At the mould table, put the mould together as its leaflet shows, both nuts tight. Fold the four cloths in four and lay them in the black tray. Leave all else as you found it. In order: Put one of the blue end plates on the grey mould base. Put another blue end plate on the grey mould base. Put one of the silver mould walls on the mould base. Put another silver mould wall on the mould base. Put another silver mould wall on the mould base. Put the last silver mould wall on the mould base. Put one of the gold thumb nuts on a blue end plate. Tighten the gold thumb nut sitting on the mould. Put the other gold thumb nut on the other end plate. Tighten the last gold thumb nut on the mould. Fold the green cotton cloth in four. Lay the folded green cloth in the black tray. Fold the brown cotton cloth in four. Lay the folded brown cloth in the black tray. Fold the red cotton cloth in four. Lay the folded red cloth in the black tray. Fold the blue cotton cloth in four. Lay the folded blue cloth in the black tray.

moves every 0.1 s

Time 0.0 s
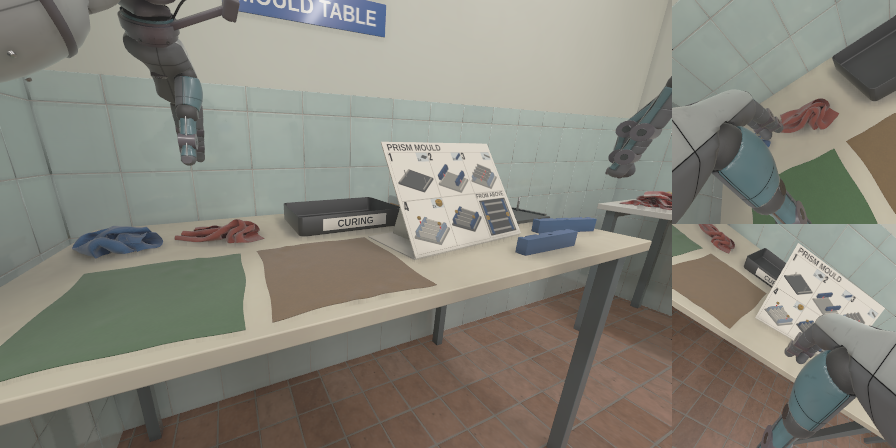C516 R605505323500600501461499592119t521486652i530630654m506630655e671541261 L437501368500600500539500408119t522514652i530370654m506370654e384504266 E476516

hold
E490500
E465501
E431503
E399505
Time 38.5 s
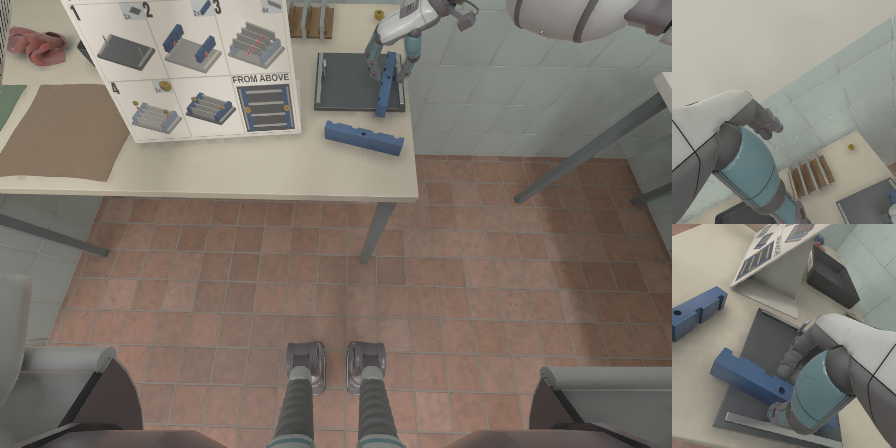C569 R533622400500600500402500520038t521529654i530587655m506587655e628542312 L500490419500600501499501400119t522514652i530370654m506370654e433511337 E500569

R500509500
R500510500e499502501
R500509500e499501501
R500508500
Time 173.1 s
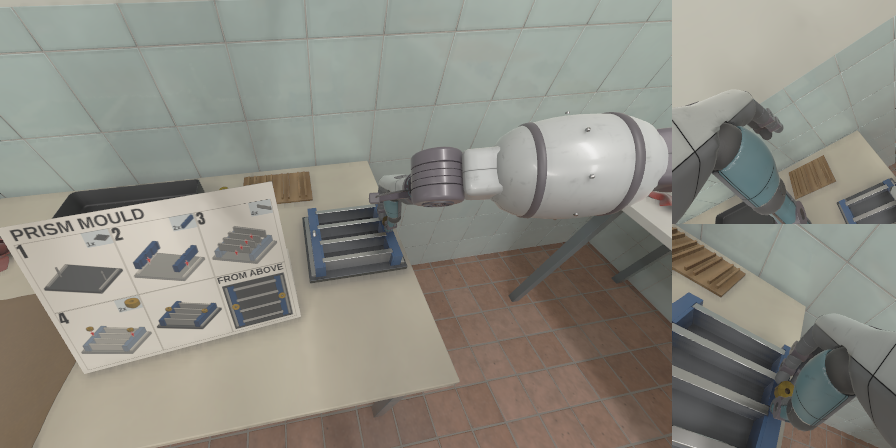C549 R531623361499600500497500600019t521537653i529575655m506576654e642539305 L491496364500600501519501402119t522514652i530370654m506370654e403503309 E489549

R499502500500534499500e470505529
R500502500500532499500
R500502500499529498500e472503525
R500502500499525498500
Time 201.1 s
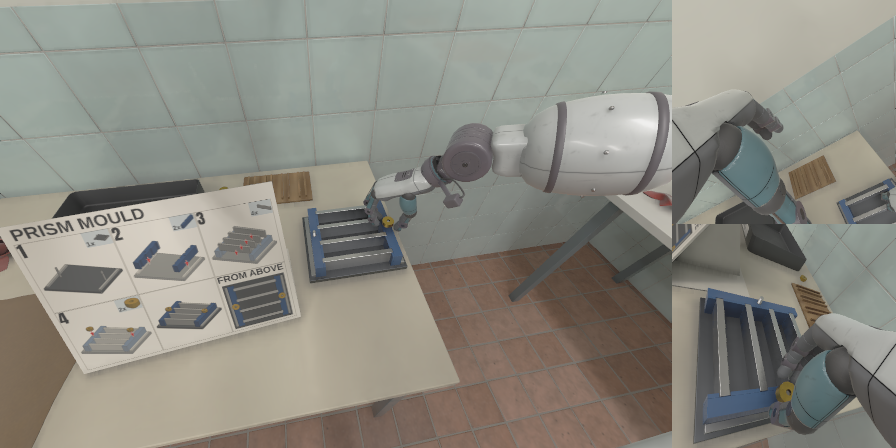C549 R532624360500600500407500538035t521530653i529586655m506585654e649531297 L491495363500600501519501402119t522514652i530370654m506370654e404503309 E489549

R501500500499471501500
R501500500499470500500
R501500500499468500500e489508514
R501500501499463500500
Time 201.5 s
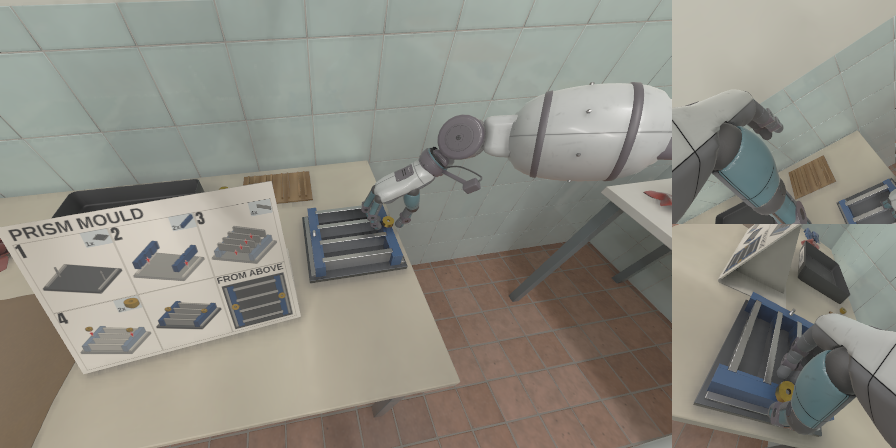C549 R533624360500600501400500496035t521530653i529586655m506585654e646533301 L491495363500600501519501402119t522514652i530370654m506370654e404503309 E489549

R500499501499458500500e476508526
R500500500499455500500
R500500501499453500500e467504532
R501502501499453500500
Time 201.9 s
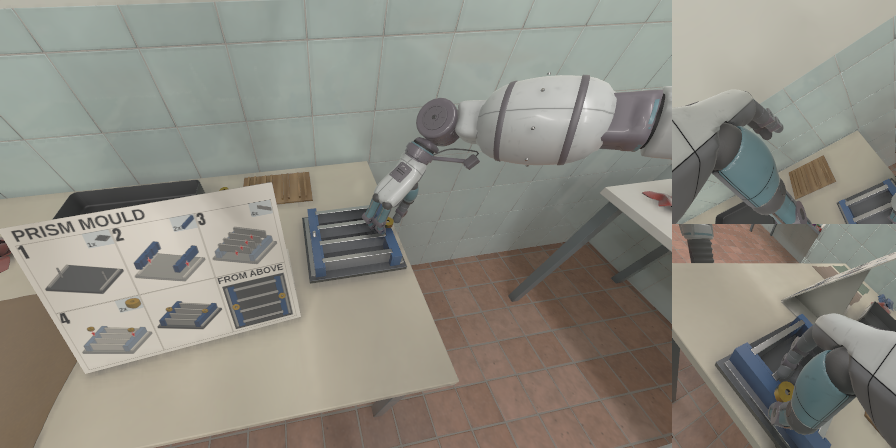C549 R533625360499600501422500438035t521530653i529586655m506585654e636536312 L491496364500600501519501402119t522514652i530370654m506370654e403503309 E489549

R500500502499453499500e461500533
R500499501499453499500
R500499501500452498500e459496529
R500500501500453498500
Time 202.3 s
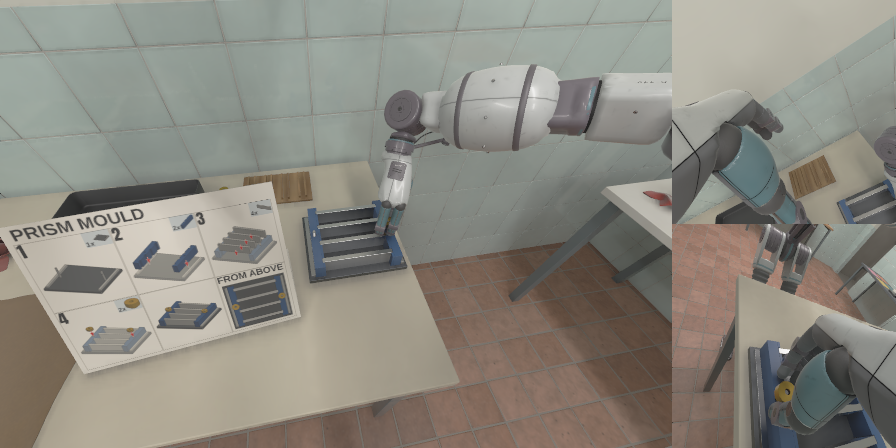C549 R533624361498600501475500403035t521530653i529586655m506585654e622537323 L491496364500600501519501402119t522514652i530370654m506370654e403503309 E489549

R499499502500454498500e464493522
R500501501499457498500
R499500502500461498500e474493514
R499500501500466499500
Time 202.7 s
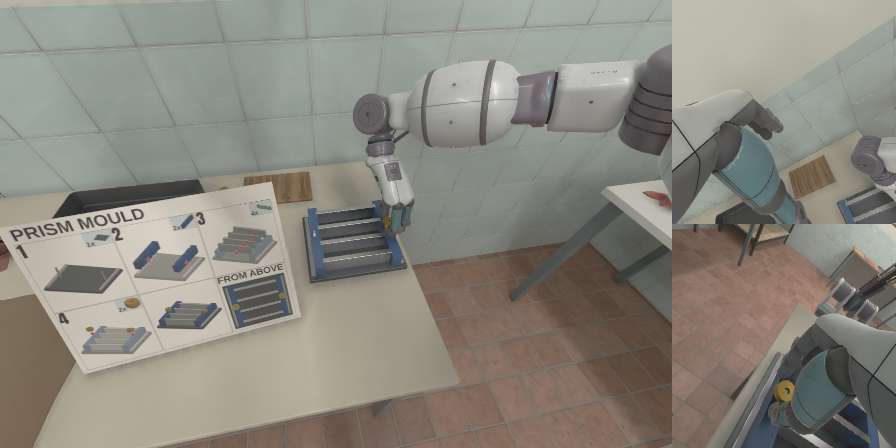C549 R533624361499600500531501405035t521530653i529586655m506585654e611535330 L491496364500600501519501402119t522514652i530370654m506370654e404503308 E489549

R499499500500471499500e483493508
R500500500500477499500
R499500501500483499500
R500501500500490499500
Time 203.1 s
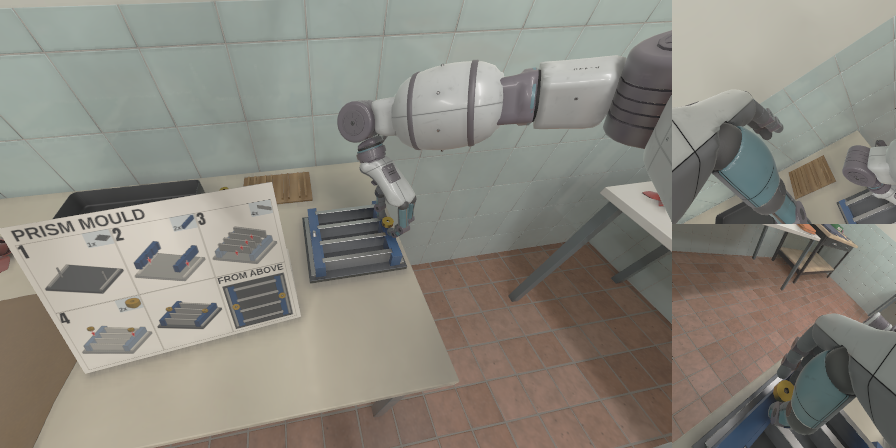C549 R533625362499600499558500418035t521530653i529586655m506585654e606534332 L491496364500600501519501402119t522514652i530370654m506370654e403503309 E489549

R500500500
hold
hold
hold
Rt500503500i500496500m500497500
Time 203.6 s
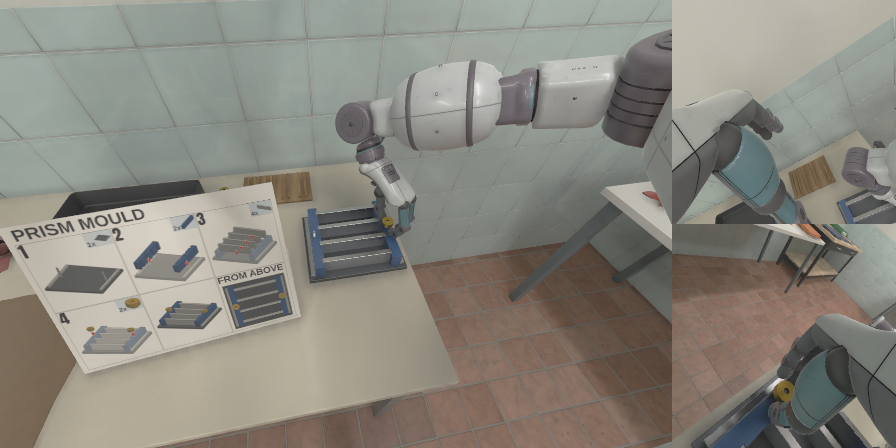C549 R533625361500600500559500419035t521531653i529586655m506585654e605533333 L491496364500600501519501402119t522514652i530370654m506370654e403503309 E489549

Rt500505500i500495500m500495500
Ri500495500
Rt500504500i500495500m500495500
Rt500499500i500495500m500495500
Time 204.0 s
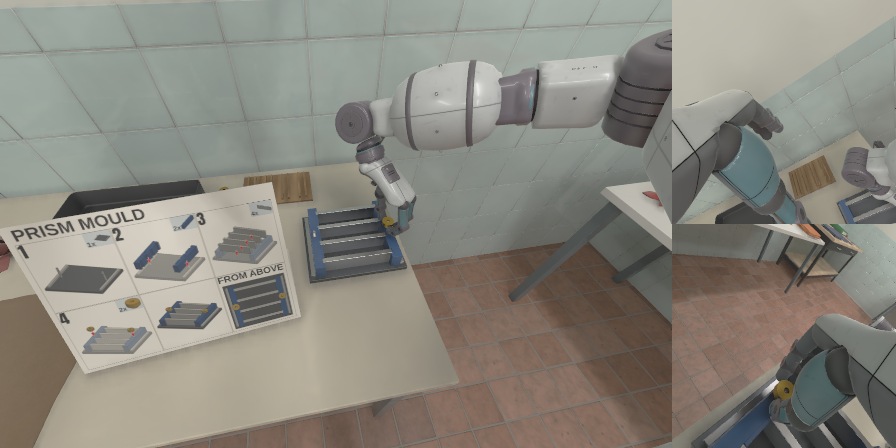C549 R533625362500600500559500419025t521534653i529579655m506579654e605533333 L491496364500600501519501402119t522514652i530370654m506370654e403503309 E489549

Ri500495500m500495500
Ri501500500m500495500
Rm500495500
Rt501506499i500495499m500499500
Rt502516496i499488497m500497498
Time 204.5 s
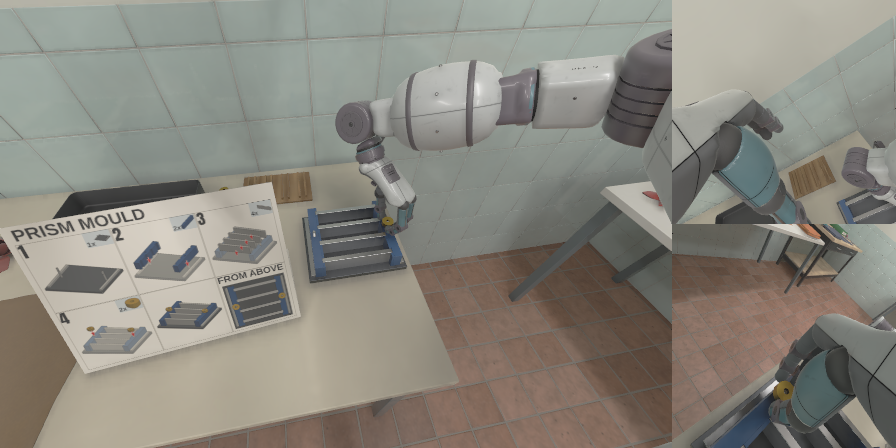C549 R533625361500600500559500419023t521533653i530578655m506575655e605533333 L491496364500600501519501402119t522514652i530370654m506370654e403503309 E489549

Rt502517496
Rt502518495i500488496m501495497
Rt502518495i500487495m501494497
hold
Ri499487496
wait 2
R500500500500506500500
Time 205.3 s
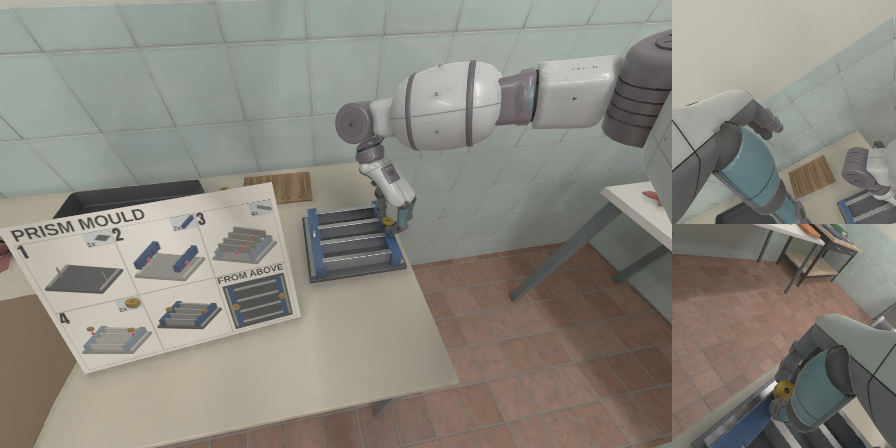C549 R533625361500600500559500419020t521535653i530577655m506575654e605533333 L491496364500600501519501402119t522514652i530370654m506370654e403503309 E489549

R500500500500512500500t502519495
R500500500500517500500t502520494i499486495e507501497
R500500499500521500500
R500500499500525500500t502521494i499485495m500493497
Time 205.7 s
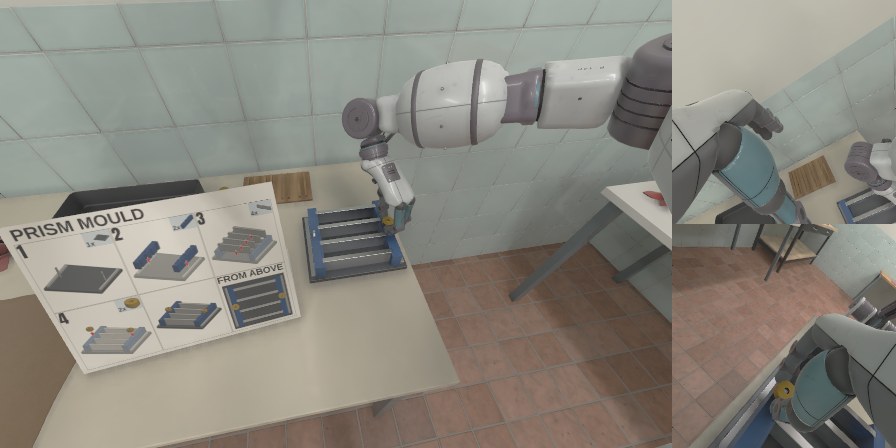C549 R533624361500600500540500409020t521535653i530576655m506575654e607534331 L491496364500600501519501402119t522514652i530370654m506370654e403503309 E489549

R500499499500528500500t503522493e515502492
R500500499500531501500t503523493i500484494
R500500499500533501500
R500500498500534501500t503525492i500482494m501492497e525504486
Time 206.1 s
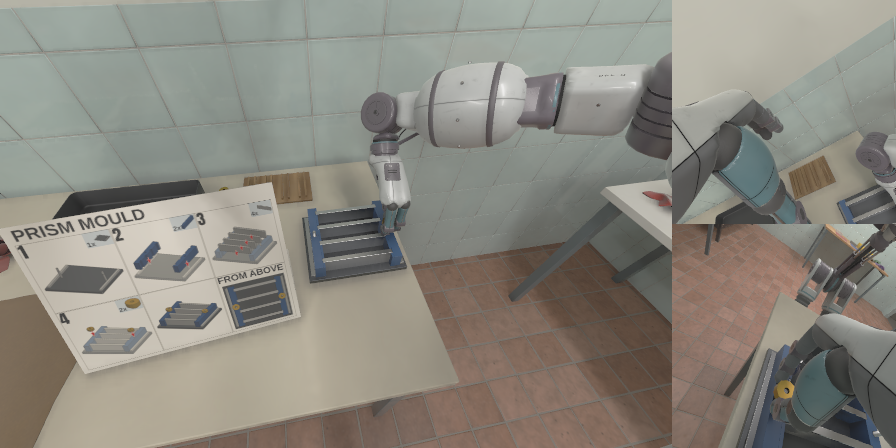C549 R533625361500600500499500400020t521535653i530576654m506575654e614536328 L491496364500600501519501402119t522514652i530370654m506370654e403503309 E489549

R500499498500534500500t503526492
R500499498500534501500e528501482
R500500498500535501500t504526492
R499500498500535501500e529500479
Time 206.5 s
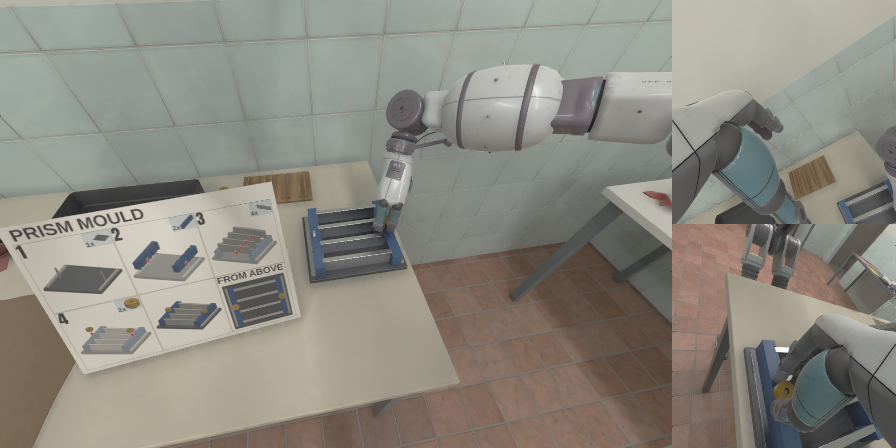C549 R533624360501600500453501412020t520535653i531575655m506575654e624536321 L491496364500600501519501402119t522514652i530370654m506370654e403503308 E489549

R499500498500534501500
R499500499500534501500
R499500498500534501500e526498477
R499500498500534501500
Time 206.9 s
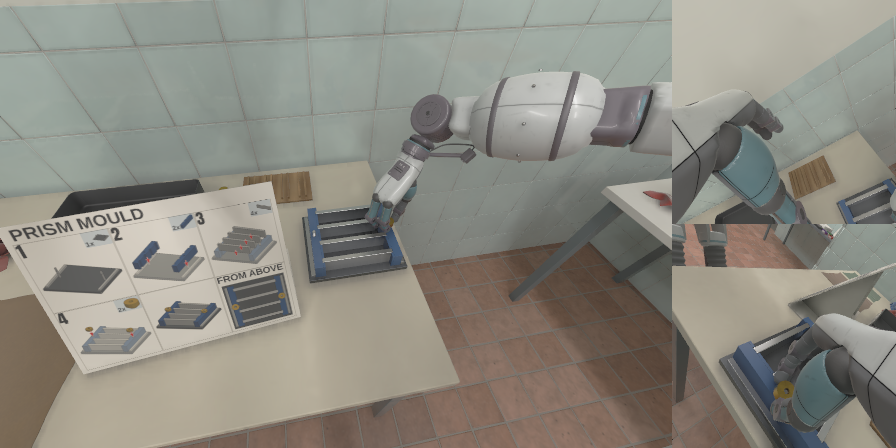C549 R533624360501600499418500443020t520535653i531575655m506575654e635536313 L491496364500600501519501402119t522514652i530370654m506370654e403503309 E489549

R499500498501534501500
R499500498501534501500e524495476
R498500498501534501500
R498500499501534500500t506526492i498484494m500491496
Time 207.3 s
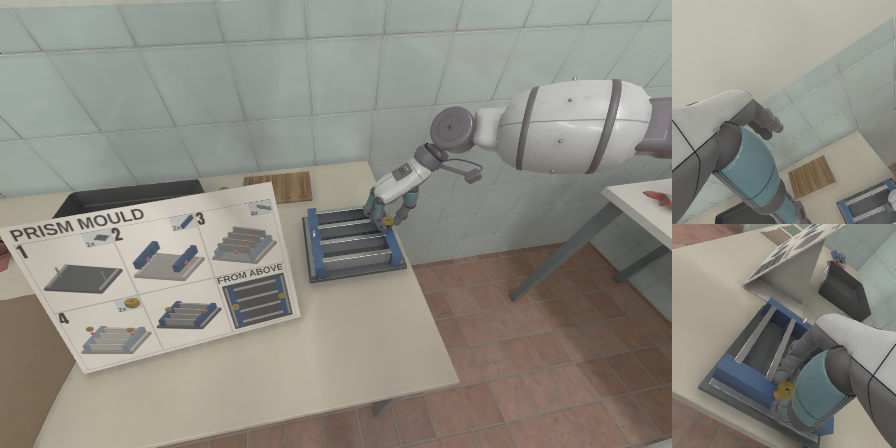C549 R532624360500600500401500487020t519535653i531575654m506575654e643534304 L491496364500600501519501402119t522514652i530370654m506370654e403503309 E489549

R498500499500534500500e514489483
R498500499501531500500
R498500499501529500500
R499500498501527500500e509502489
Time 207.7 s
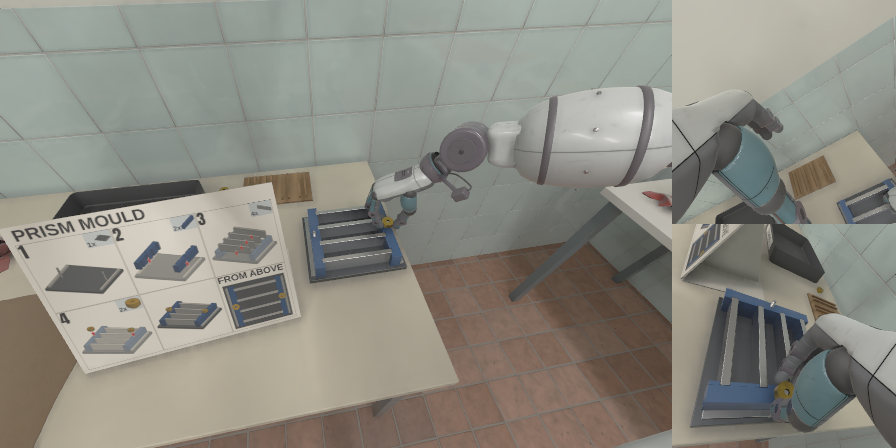C549 R532625361501600499405501531020t520535653i530575654m506575654e647530299 L491496364500600501519501402119t522514652i530370654m506370654e403504309 E489549

R499500498501527500500e509515489
R499500498501527500500e508523490
R499500499501529500500e505523493
R499501499501531500500
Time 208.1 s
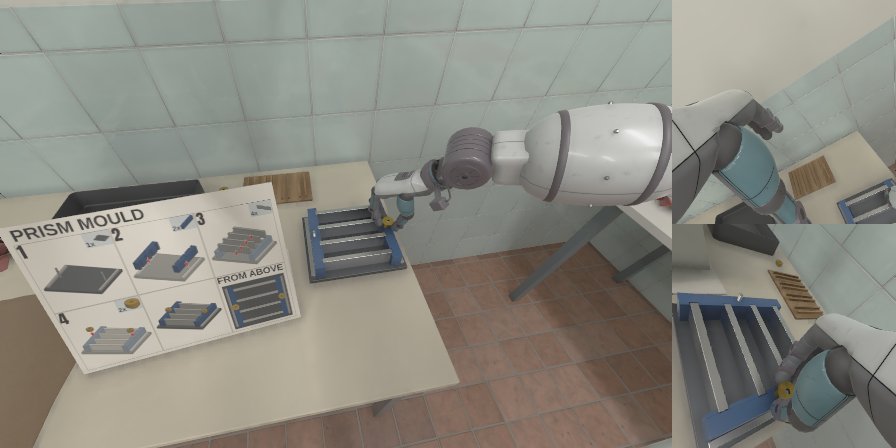C549 R532625360500600499424501565020t520535653i530575654m506575654e651537295 L491496364500600501519501402119t522514652i530370654m506370654e403503309 E489549

R498500499501533499500
R498500499501534499500
R499500500501535499500
R499500500501534499500t507526492e483506520
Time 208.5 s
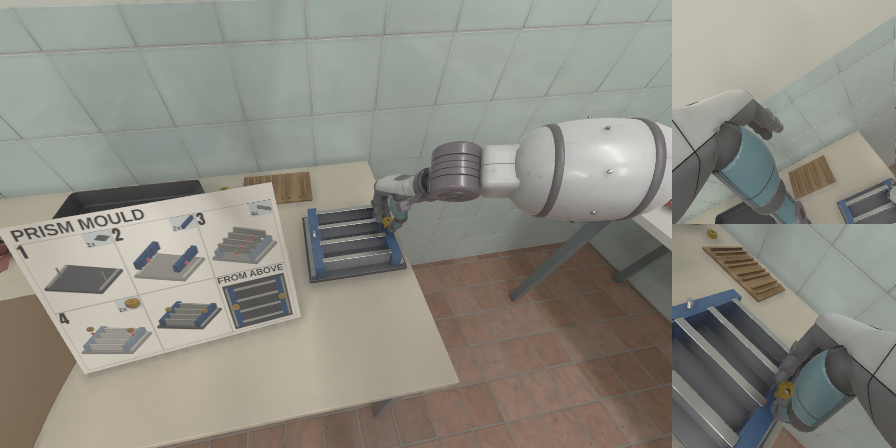C549 R532625361499600499461500592020t520535653i530575655m505575654e649542298 L491496364500600501519501402119t522514652i530370654m506370654e403503309 E489549

R499500499501534499500
R499500499500534498500
R499500500500534498500e473505529
R499500500500534498500
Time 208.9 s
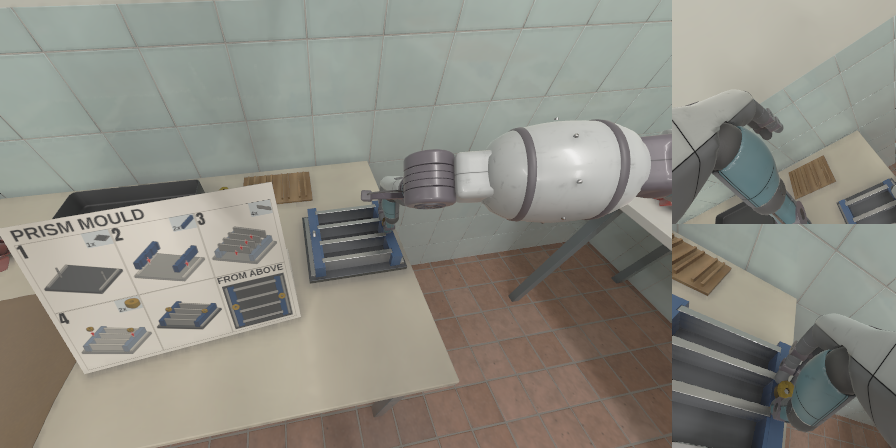C549 R532625361499600500508501600020t521536653i530576655m506575654e641544307 L491496364500600501519501402119t522514652i530370654m506370654e403503309 E489549

R499500500500531498500
R499500500500528498500e471500526
R499500500500524498500
R499500499500521498500e477498519
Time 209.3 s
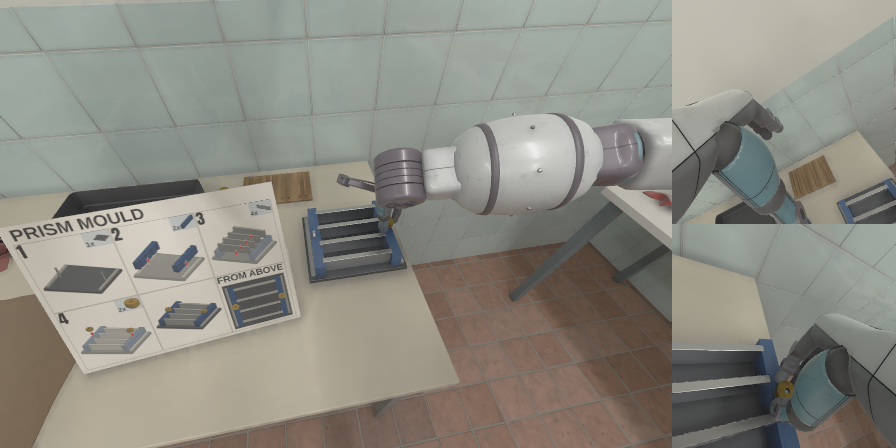C549 R532624362499600500546500589020t521536653i530576655m506575654e631544316 L491496363500600501519501402119t522514652i530370654m506370654e403503309 E489549

R499500499500517498500
R499500500500513499500
R499500500499508499500
hold
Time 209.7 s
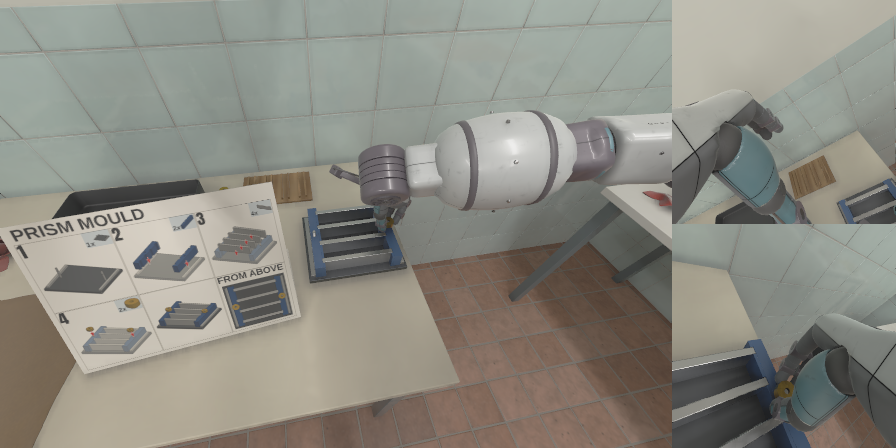C549 R532624362499600500562500578020t521536653i530576655m506575654e626545320 L491496364500600501519501402119t522514652i530370654m506370654e403503309 E489549

hold
R499500499
hold
Rt503514496i500490497m500495498
Rt500501500i500499500m500499500
Rt500499500i500501500m500501500
hold
Rt501500500i500500499m500501500
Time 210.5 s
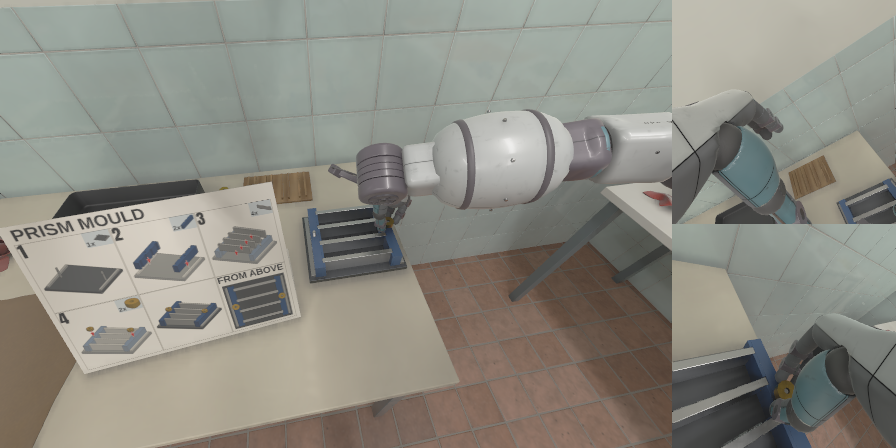C549 R532624362500600500563500578024t521534653i530579655m505578655e626545320 L491496364500600501519501402119t522514652i530370654m506370654e403503309 E489549

Rt500499500i500500499
Rt500495500i500504500m500504500
Rt500494500i500508500m501509500
Rt500497500i499508500m501509499
Rt501500500i499507500m500504500
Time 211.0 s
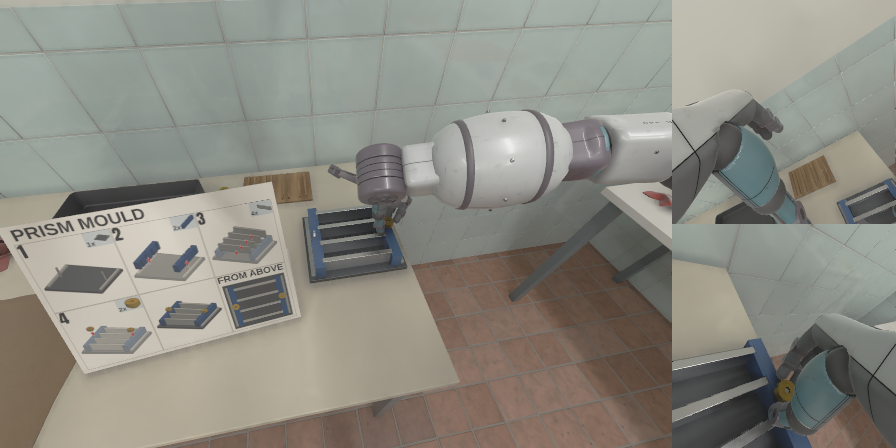C549 R532624361500600500563500578036t521529653i530585655m506585654e625545320 L491496364500600501519501402119t522514652i530370654m506370654e403503309 E489549

Ri500501500
Ri500498500
Rt500501500m500499500
Ri500498500
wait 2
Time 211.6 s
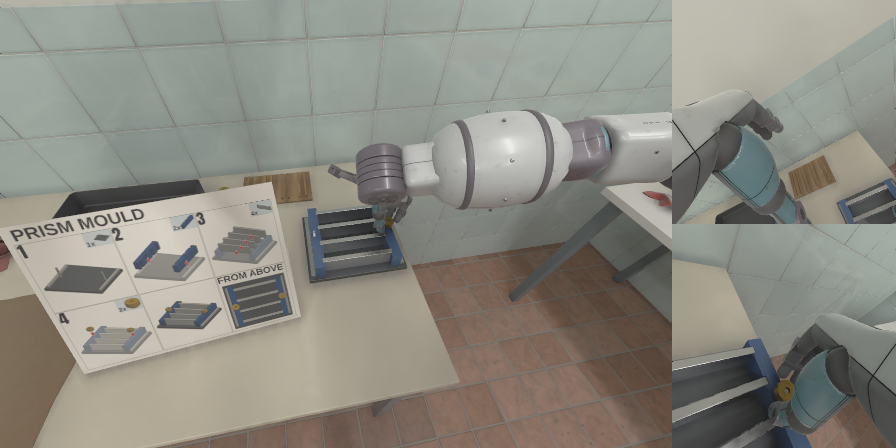C549 R532624362500600500563500578035t522531653i529586655m506585654e625545320 L491496364500600501519501402119t522514652i530370654m506370654e403503309 E489549

R499500500500492500500
R499500500500484500500i501498500
R500500499500476500500e520492485
R500500498500471501500
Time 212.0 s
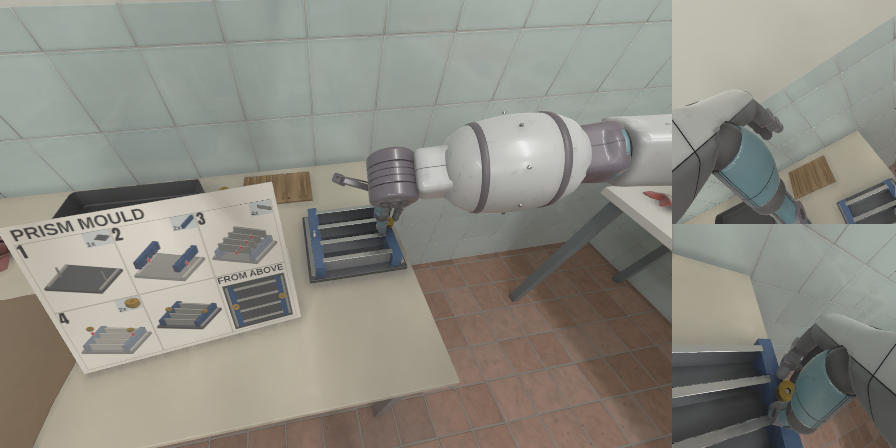C549 R531624361501600500542500591034t521531653i530584655m506585654e630544317 L491496364500600501519501402119t522514652i530370654m506370654e403503309 E489549

R500500498500466501500
R500500498500461501500i500501500e535494468
R501501499500457502500
R501501498500455502500e534491464
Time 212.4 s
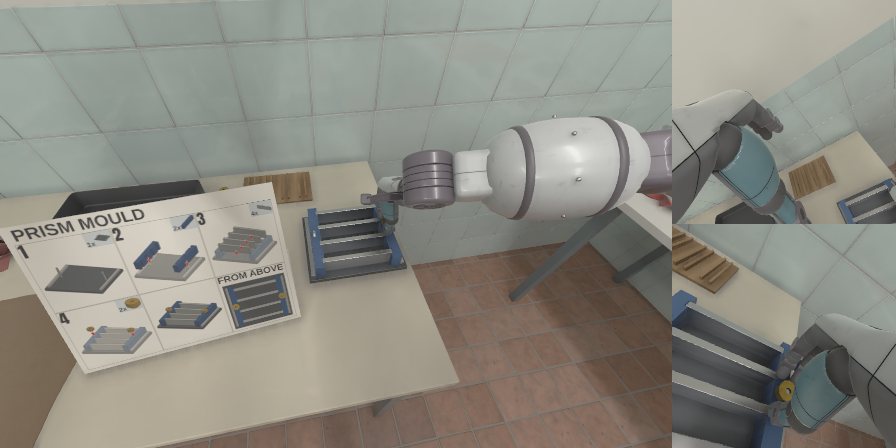C549 R531625361501600500489500599034t521531653i530585655m506585654e641542306 L491496364500600501519501402119t522514652i530370654m506370654e403503309 E489549

R501500498500455502500i499501500
R500501498499457502500
R501501499499461502500e514491482
R501500500499466502500
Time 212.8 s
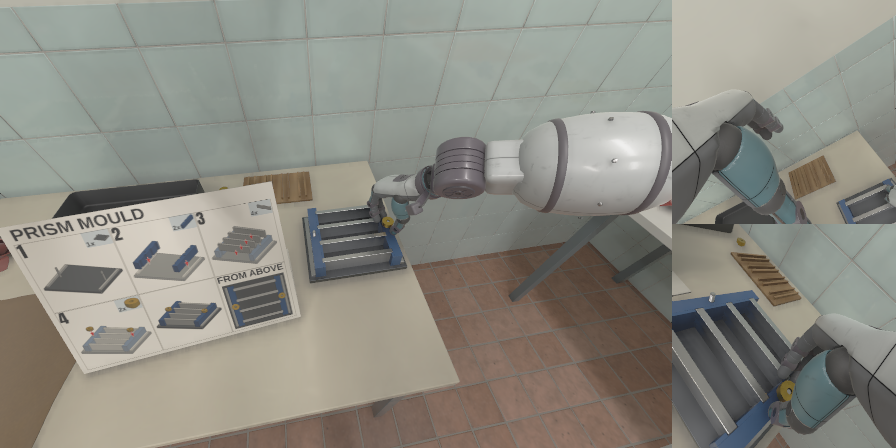C549 R532624360501600500437501578034t522531653i529585655m506585654e650538297 L491496363500600501519501402119t522514652i530370654m506370654e403503309 E489549

R501500500500469502500i501500500e502486496
R500500500499470502500
R500499500499471501500
R501500501499472501500
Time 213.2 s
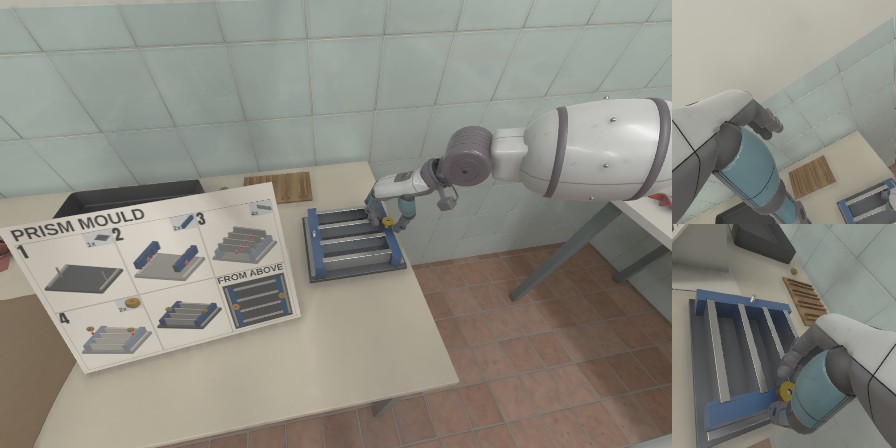C549 R532625360501600500411501546034t522531653i530585655m506585654e650533296 L491496364500600501519501402119t522514652i530370654m506370654e403503309 E489549

R501500501500472501500e492495509
R501500501500471501500
R501499501499470500500
R501501500499467500500e486509517
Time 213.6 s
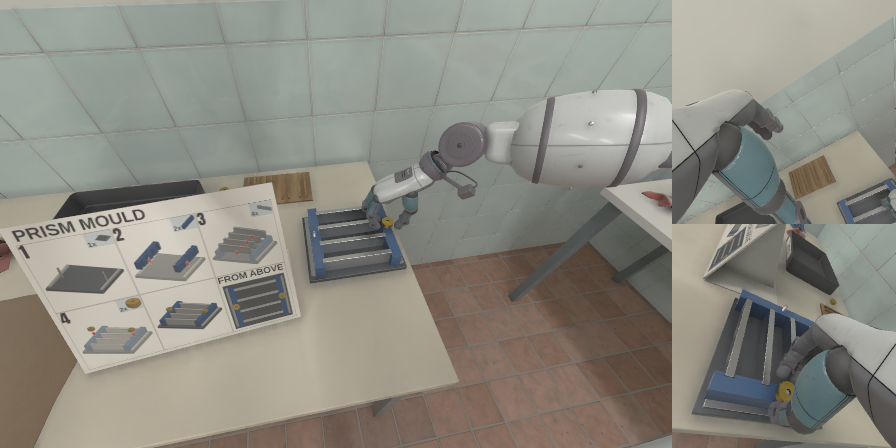C549 R532625360500600501400500507034t522531653i530585655m506585654e647534300 L491496364500600501519501402119t522514652i530370654m506370654e403504309 E489549

R501500501499461500500
R501500500499456500500e476508527
R500499501499453500500
R500500501499452500500e466504533
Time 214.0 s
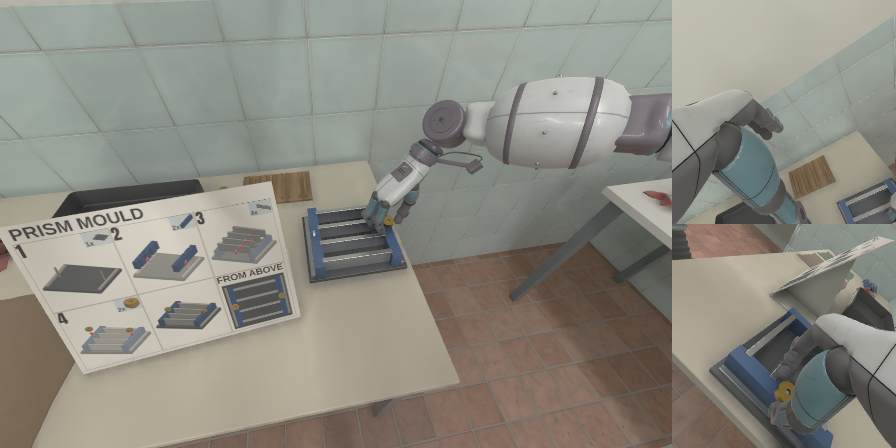C549 R533624360499600501414500449034t522531653i530585655m506585654e639536309 L491495363500600501519501402119t522514652i530370654m506370654e404503309 E489549

R500499502499452499500
R501500501499453499500e461499532
R500500501499453499500
R500500502499453498500e460497528
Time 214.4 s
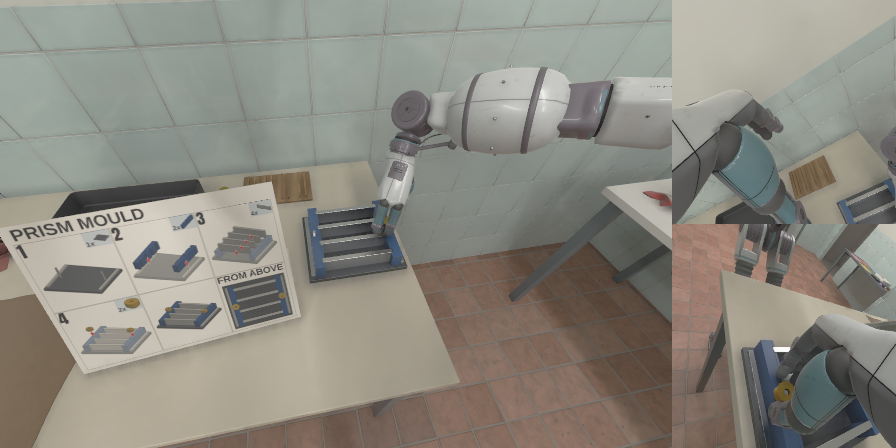C549 R533624360498600500463500407034t522531653i530585655m506585654e625537321 L491496363500600501519501402119t522514652i530370654m506370654e404503309 E489549

R500500502500453498500
R500500502500454498500e465494521
R500500501500458499500
R499499501500462498500e474492514
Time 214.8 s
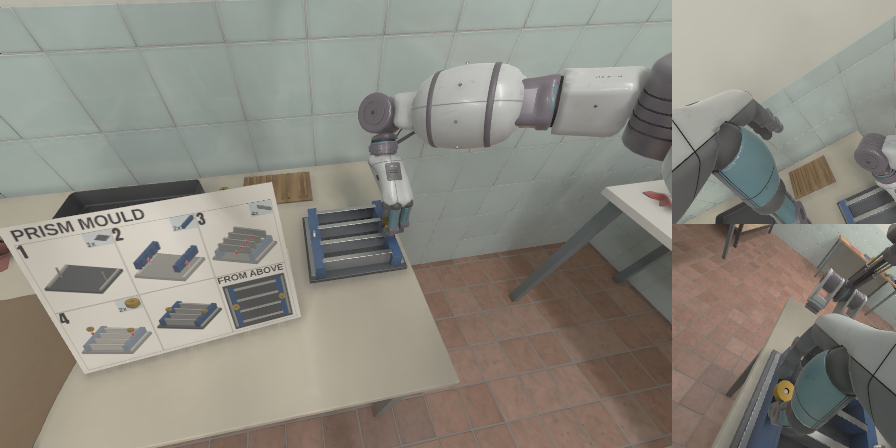C549 R533625361498600500522500402034t522531653i530585655m506585654e613537329 L491496364500600501519501402119t522514652i530370654m506370654e404503309 E489549

R499500500500468498500
R499499501500473498500
R500500501500478499500e489495505
R500500501500483499500
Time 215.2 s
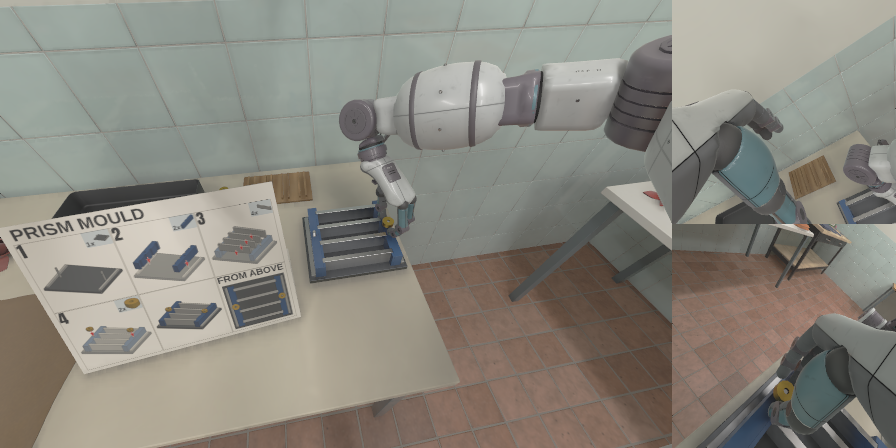C549 R533624361499600499555500417034t522531653i530585655m506585654e606535332 L491496364500600501519501402119t522514652i530370654m506370654e404503309 E489549

hold
hold
R500500500501500500500
hold
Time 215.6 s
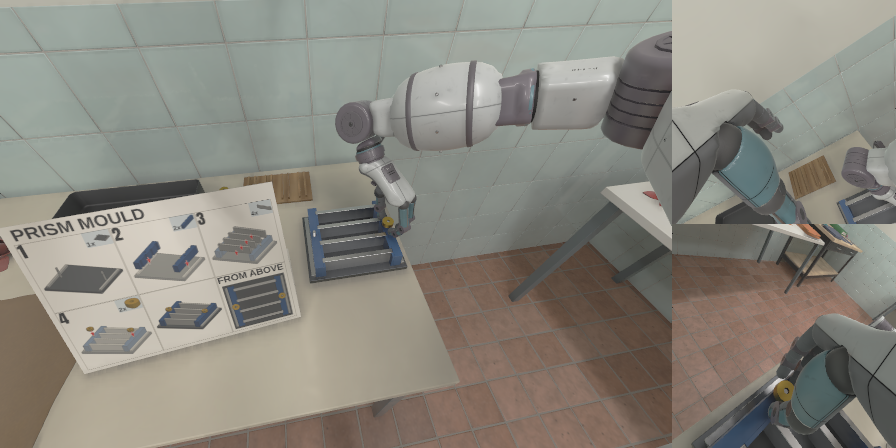C549 R533624361500600500559500419034t522531653i530585655m506585654e605534332 L491496364500600501519501402119t522514652i530370654m506370654e403503309 E489549

hold
Rt500504500i500496500m500496500
Rt500505500i500495500m500495500
Rm500495500
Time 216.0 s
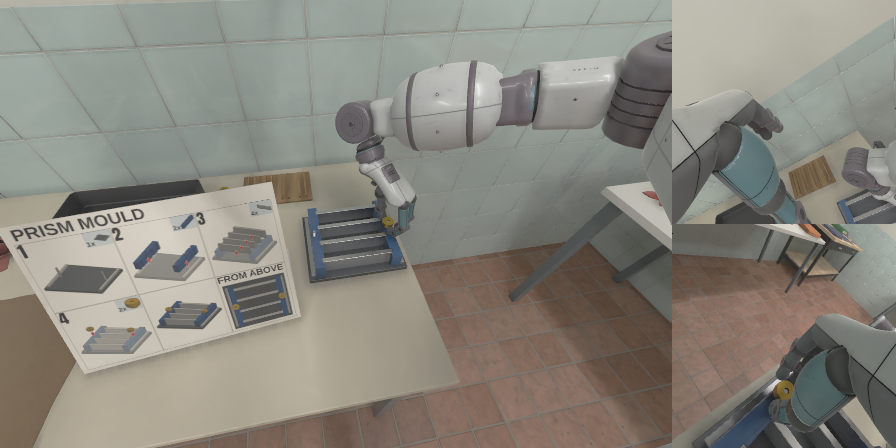C549 R533624361500600500559500419027t522534653i530581655m506581654e605534332 L491496364500600501519501402119t522514652i530370654m506370654e403503309 E489549

Rt500504500i500495500m500495500
Rt500499500i500495500m500495500
Ri500495500m500495500
Ri500498500m501500500
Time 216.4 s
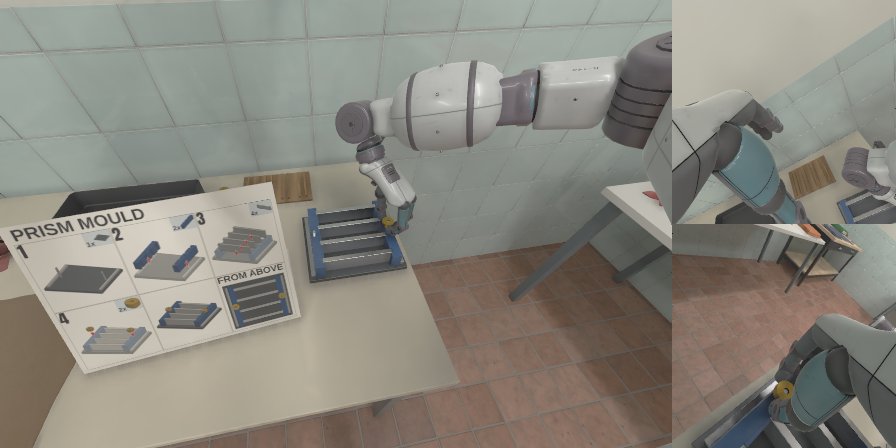C549 R533624361500600500559500419023t522534653i530577655m505577655e605534332 L491496364500600501519501402119t522514652i530370654m506370654e403503309 E489549

Rt500509498i499496499m500498499
Rt501520495i499491497m500495498
Rt502527492i499486495m500492497
Rt502519495i500489496m501494497
Ri500488496m501493497
Rt501518495
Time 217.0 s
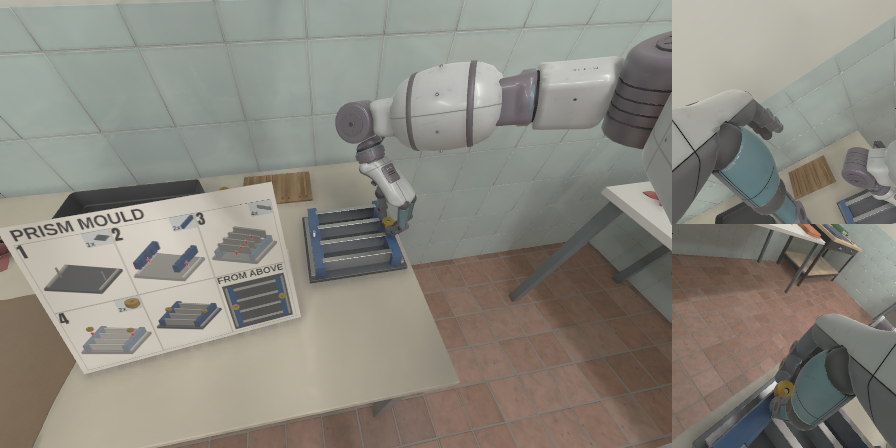C549 R533624361500600500559500419019t522537653i530576654m506577654e605534332 L491496364500600501519501402119t522514652i530370654m506370654e403503309 E489549

hold
hold
R500500499500506500500
R500500499500512500500
R500500499500517500500
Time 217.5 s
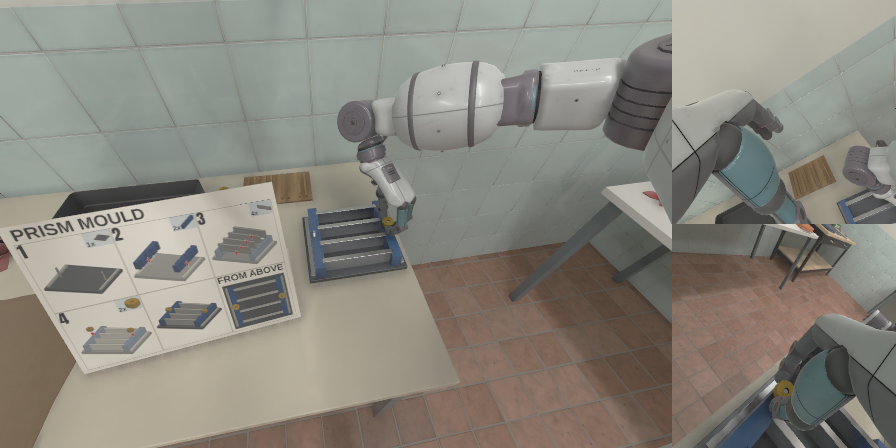C549 R533624361500600500553500415019t522537653i530576654m506577654e606535332 L491496364500600501519501402119t522514652i530370654m506370654e403503309 E489549

R500500499499521500500t502521494i499487496m500492497e508502496
R500500499499525500500t502519495i499489497m500493498
R500500499500528500500t502520494i499489496m500493497
R500500498500531500500t502518494e519504490
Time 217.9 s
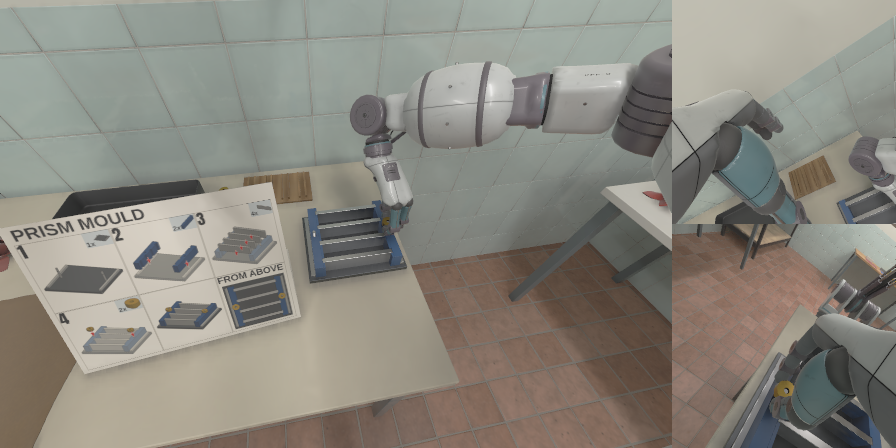C549 R533625361501600500522500402019t522537653i530576655m506577655e610536330 L491496364500600501519501402119t522514652i530370654m506370654e403503309 E489549

R500500498500533501500t502521494i500487496m501492497
R500500498500534501500t502524492i500486495m501492497
R500500498500534501500t502527491i499485494m501491496e526502484
R500500498500534501500
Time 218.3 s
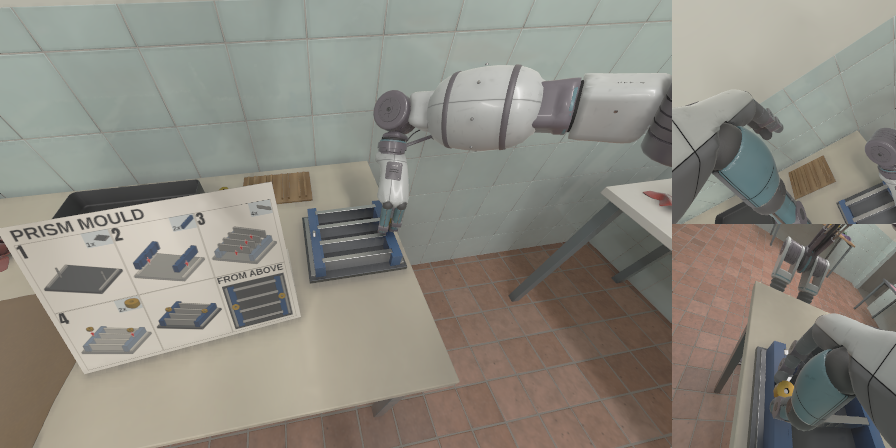C549 R533625361501600500476500403018t521537653i531575654m506577654e619538325 L491496364500600501519501402119t522514652i530370654m506370654e403503309 E489549

R499500498500534501500t503527491i499486495
R499500498500534501500m500491497e529501479
R499500498500534501500
R499500498500534501500
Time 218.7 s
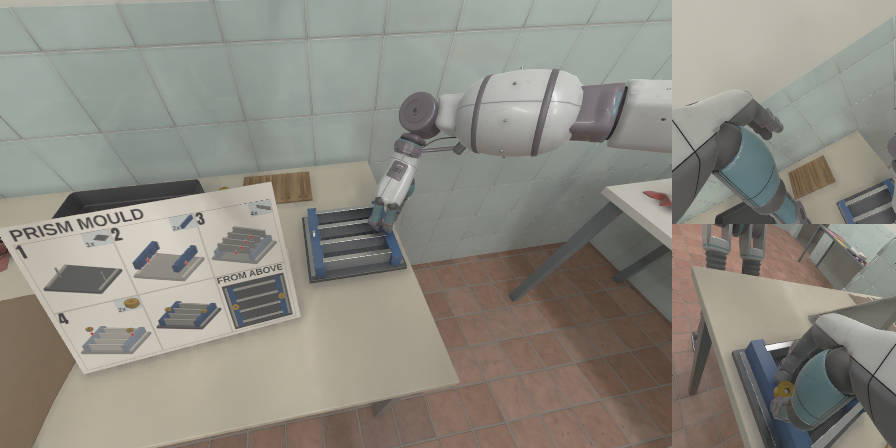C549 R533624360501600500434501425018t521537653i530575654m506577654e630537317 L491496364500600501519501402119t522514652i530370654m506370654e403503309 E489549

R498500498500534501500e526498477
R498500498500534501500
R498500498500534501500
R498500498500535501500e524495476
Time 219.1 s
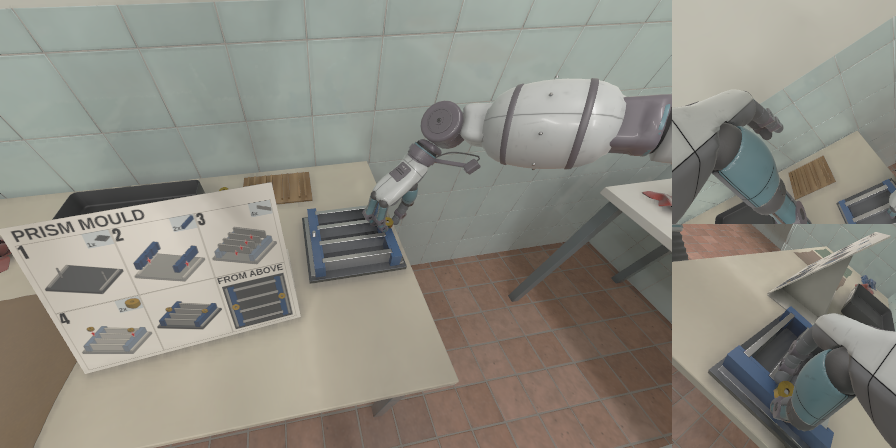C549 R533625360501600500407500464018t521537653i530574654m505576654e639537308 L491496364500600501519501402119t522514652i530370654m506370654e403504309 E489549

R498500499501534501500
R498500499501534500500
R498500499501534500500e515490482
R498501499501532500500
